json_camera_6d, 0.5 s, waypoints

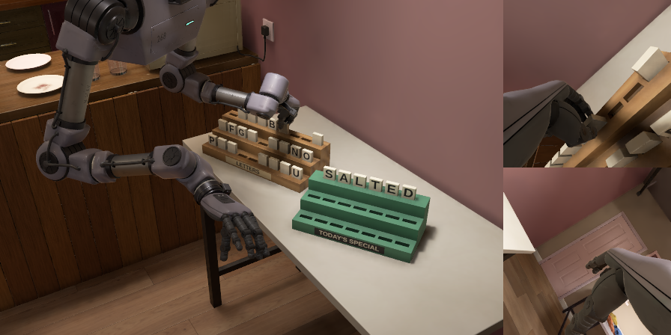R -20 181 1154, 15 98 -11, 69 -18 -71, 96, tips 15 -12 123, 26 105 124, 5 106 125, -16 106 122, -40 102 103. L 107 -145 1829, -19 67 71, -64 46 -61, 16, tips 15 -31 125, 22 -62 126, 5 -63 125, -11 -40 66, -27 -38 59. Base. Camera 965, -4 -85 -52
{"right": {"position": [-0.020, 0.181, 1.154], "rotation": [0.713, -0.031, 0.700, 0.685, -0.181, -0.706], "gripper": 0.096, "thumb": [0.015, -0.012, 0.123], "index": [0.026, 0.105, 0.124], "middle": [0.005, 0.106, 0.125], "ring": [-0.016, 0.106, 0.122], "little": [-0.040, 0.102, 0.103]}, "left": {"position": [0.107, -0.145, 1.829], "rotation": [0.742, 0.575, -0.343, -0.642, 0.463, -0.611], "gripper": 0.016, "thumb": [0.015, -0.031, 0.125], "index": [0.022, -0.062, 0.126], "middle": [0.005, -0.063, 0.125], "ring": [-0.011, -0.040, 0.066], "little": [-0.027, -0.038, 0.059]}, "base": [0.000, 0.000, 0.000]}

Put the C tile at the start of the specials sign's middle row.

{"right": {"position": [-0.019, 0.180, 1.154], "rotation": [0.713, -0.032, 0.700, 0.685, -0.181, -0.706], "gripper": 0.096, "thumb": [0.015, -0.012, 0.123], "index": [0.026, 0.105, 0.124], "middle": [0.005, 0.106, 0.125], "ring": [-0.016, 0.106, 0.122], "little": [-0.040, 0.102, 0.103]}, "left": {"position": [0.108, -0.141, 1.831], "rotation": [0.742, 0.575, -0.345, -0.642, 0.463, -0.611], "gripper": 0.009, "thumb": [0.015, -0.036, 0.125], "index": [0.021, -0.058, 0.126], "middle": [0.005, -0.059, 0.125], "ring": [-0.012, -0.040, 0.066], "little": [-0.027, -0.038, 0.060]}, "base": [0.000, 0.000, 0.000]}
